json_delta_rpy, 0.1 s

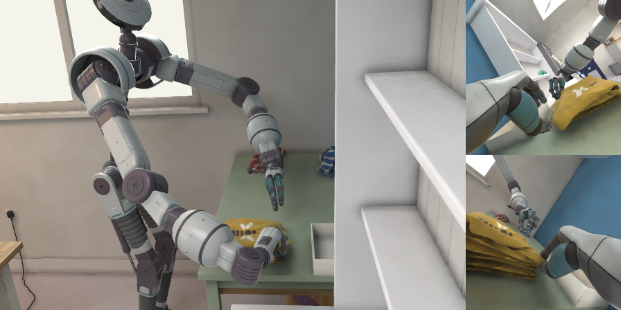R 707 -428 833, 17 64 -75, 20 73 66, 0, tips 23 52 153, 31 70 156, 4 60 154. L 659 -182 881, 21 -66 -72, -24 68 -69, 41, tips 22 -27 153, 30 -88 155, 6 -89 154. Base. Camera 970 -1756 1685, -26 90 -35, 96 26 -7

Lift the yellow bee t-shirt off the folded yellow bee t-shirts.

{}
